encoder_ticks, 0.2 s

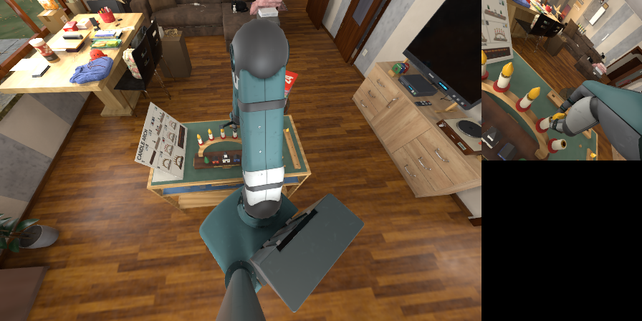R joints 30 22 134 -13 0, 461 -212 1041, 0 0 -100, 87 -50 0, 5, tips 16 32 125, 16 59 126, 7 45 71. Torso joints 775. Base. Camera -9 131 1709, 38 -31 -87, -63 -77 0
2386,2299,3575,1895,2048,5,16,32,125,16,59,126,7,45,71,775,0,0,2048

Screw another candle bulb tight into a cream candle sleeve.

2386,2299,3575,1896,2048,10,16,28,124,15,64,126,7,45,70,775,0,0,2048
